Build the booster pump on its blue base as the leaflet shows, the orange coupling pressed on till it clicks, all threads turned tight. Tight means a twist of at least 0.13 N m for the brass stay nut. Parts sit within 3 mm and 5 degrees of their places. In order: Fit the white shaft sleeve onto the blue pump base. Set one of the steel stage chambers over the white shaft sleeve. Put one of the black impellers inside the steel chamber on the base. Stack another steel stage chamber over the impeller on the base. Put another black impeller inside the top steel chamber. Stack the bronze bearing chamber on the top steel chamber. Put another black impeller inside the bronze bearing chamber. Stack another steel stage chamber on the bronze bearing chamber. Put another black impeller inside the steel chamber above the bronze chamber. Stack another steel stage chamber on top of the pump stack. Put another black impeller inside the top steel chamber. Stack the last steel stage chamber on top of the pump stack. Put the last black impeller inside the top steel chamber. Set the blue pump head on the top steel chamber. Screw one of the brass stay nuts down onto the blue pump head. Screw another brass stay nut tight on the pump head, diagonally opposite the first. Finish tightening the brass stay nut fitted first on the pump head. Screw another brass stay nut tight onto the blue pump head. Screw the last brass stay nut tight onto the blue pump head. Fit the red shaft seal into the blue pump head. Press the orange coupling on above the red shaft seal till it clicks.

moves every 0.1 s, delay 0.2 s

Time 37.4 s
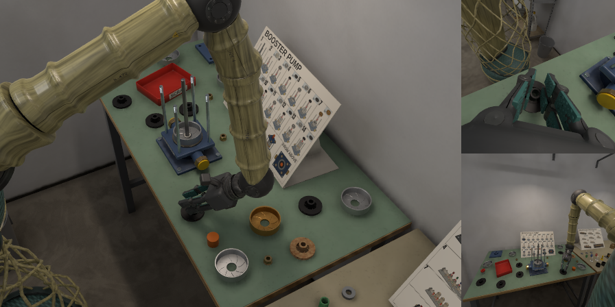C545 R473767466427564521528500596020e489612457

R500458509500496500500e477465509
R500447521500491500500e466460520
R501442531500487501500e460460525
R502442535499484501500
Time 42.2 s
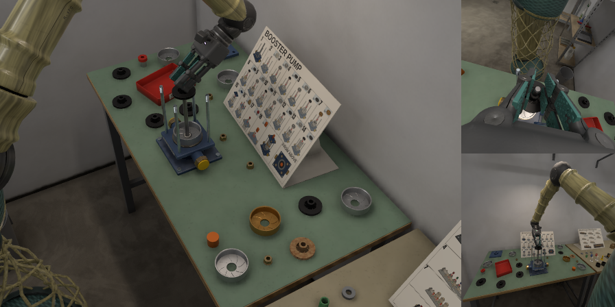C545 R466714527433564462451500587020e442590495

R500547500e510530515
R499547500e508531516
R499545500501500499490
R499539500
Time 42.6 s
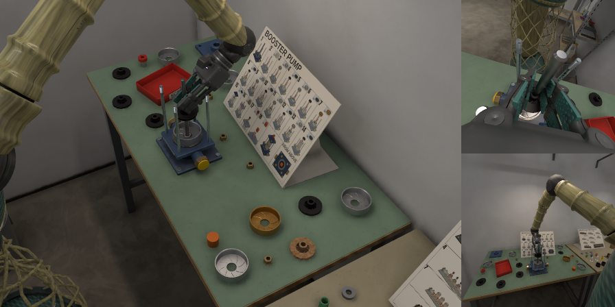C545 R466734527433564462451500587020e448603501

R500531500
R500522500
R500515500
R500507500
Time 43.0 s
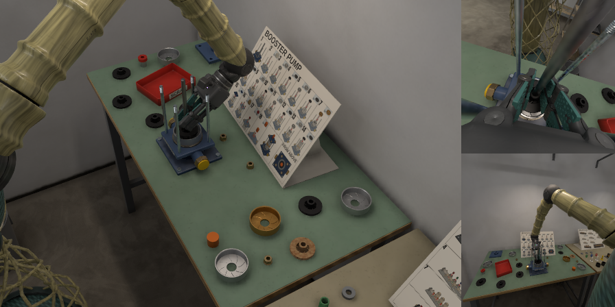C545 R466749527433564463451500587020e451613504

hold
hold
R499501499499500500510
hold
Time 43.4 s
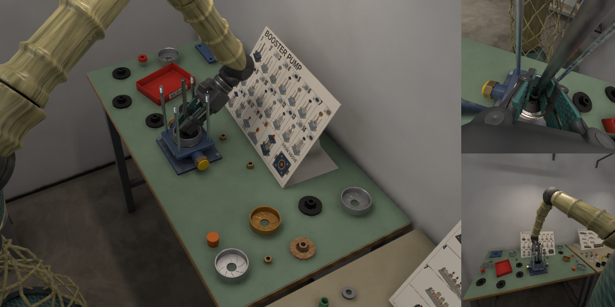C545 R466750527433564463451499587020e452614505

hold
hold
hold
hold
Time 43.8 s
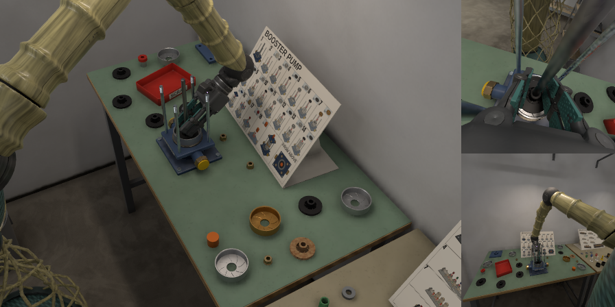C545 R466751526433564463451500587030e452615505

hold
R510488506
R520477512
R528471515
R529472515
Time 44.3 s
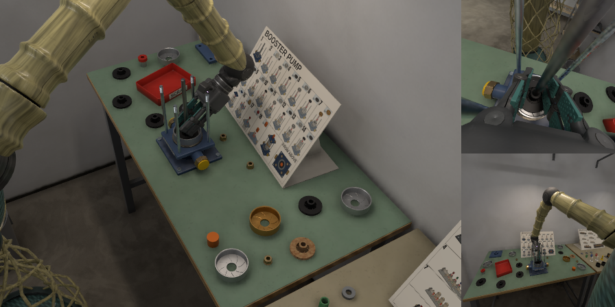C545 R469747528433564463451500587030e452613504

R527474515e504500497
R523478514e503503499
R520481515501500499500
R517485517501499498500
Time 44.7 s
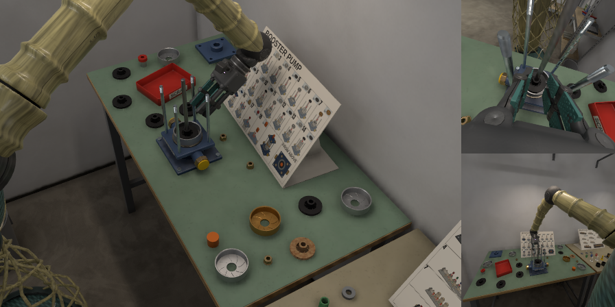C545 R481736535433564463451500587030e454613502

R510494521502497496500
R502505527504495494500
R496511533505494492500
R494513537506493490500
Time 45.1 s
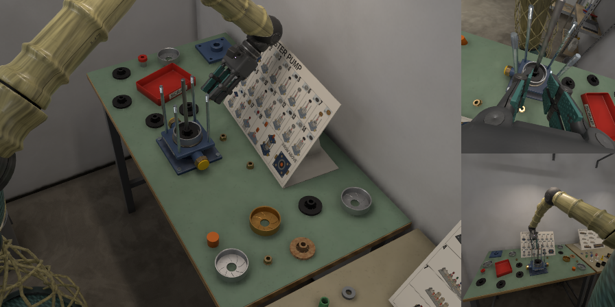C545 R487731543437568463449500586030e453616504

R494517546509491487500
R495522556512489485500
R498525562513488484500
R502526563514488484500e475523523
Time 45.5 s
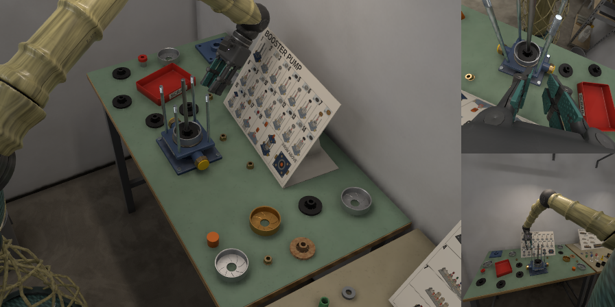C545 R485738561453581464439500579030e445621512

R509526563515488485500
R515525561516488486500
R523523553516489487500
R528519544516490488500
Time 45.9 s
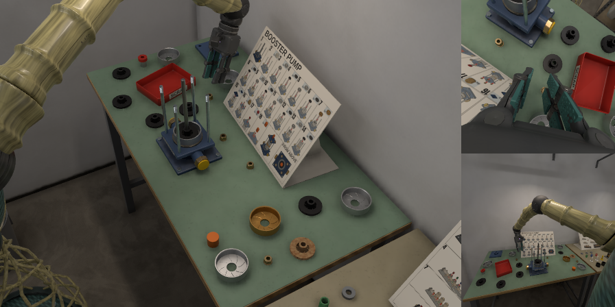C545 R487748588478594475426500567030e438634521

R530514533514491490500
R529510523511493492500
R524508514509495494500
R518505508507496496500
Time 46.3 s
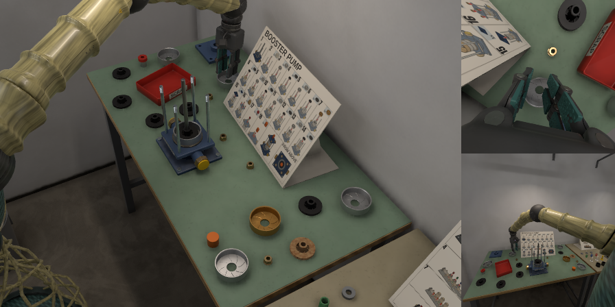C545 R498756605495600493417500555030e440644522

R509502503
R503500501
hold
R500500500500500499500
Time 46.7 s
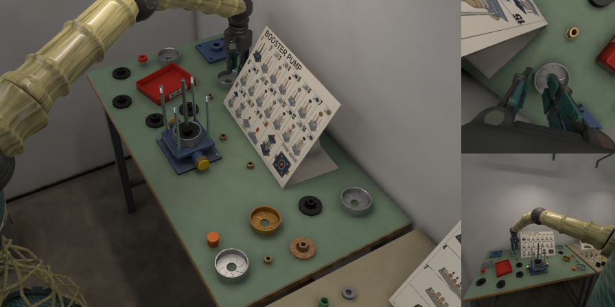C545 R505758608499600500414500552030e442646521

hold
hold
hold
hold
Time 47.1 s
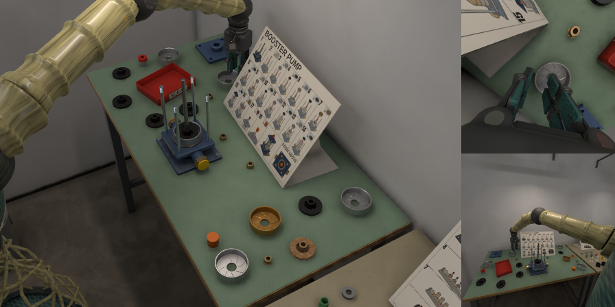C545 R505758608500600500414500552030e442646521

R500512498
R499525498
R499528498
R500521500
R500510500
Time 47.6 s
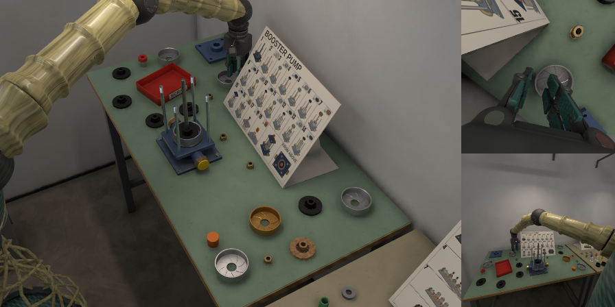C545 R504764608500600500414500552030e443651522

R499503499
hold
hold
R500500500500500500470
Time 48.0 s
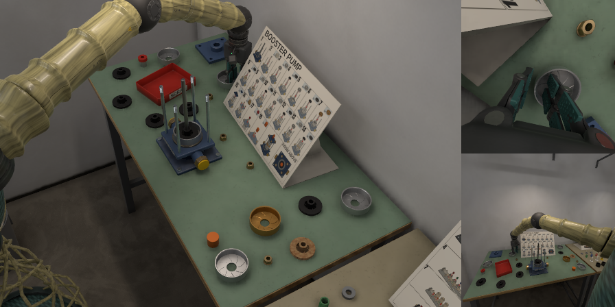C545 R505769608500600500414500552030e443653522

hold
hold
hold
hold
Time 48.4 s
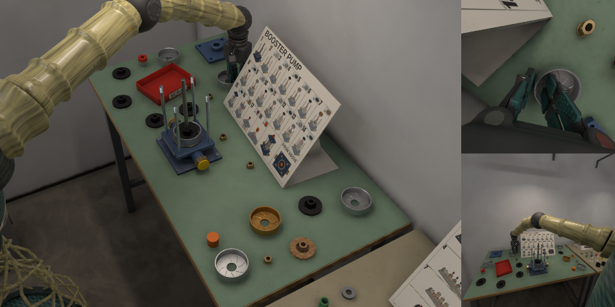C545 R505769608500600500414500552011e443654522

hold
R499496500
R499482498500499500500
R497464495501498501500
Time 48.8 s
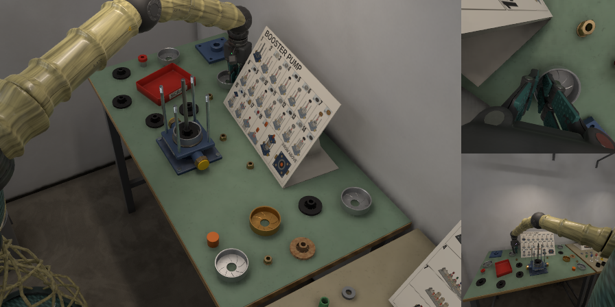C545 R505769608500600500414500552011e443653522

R492451486501493502500
R486447475501488503500e494433487
R483447467501485504500
R480446462501483505500
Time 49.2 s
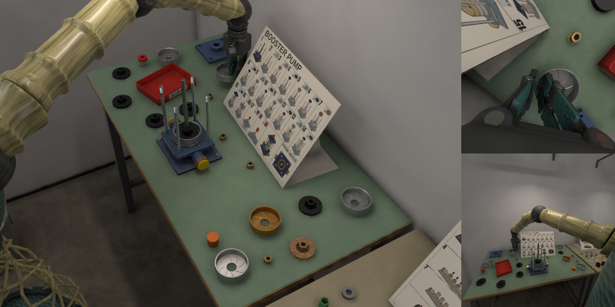C545 R502754604499600501411499545011e441631518

R479445459501481506500
R479445459501481506500
R478446458500481506500
R476448456500480506500
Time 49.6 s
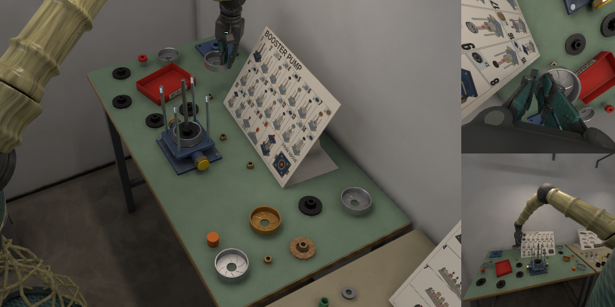C545 R494732587493600502402493521011e441601504

R475453452499480506500
R474458449499481506500e499454456
R474465450499483506500e498461458
R476472454498484505500
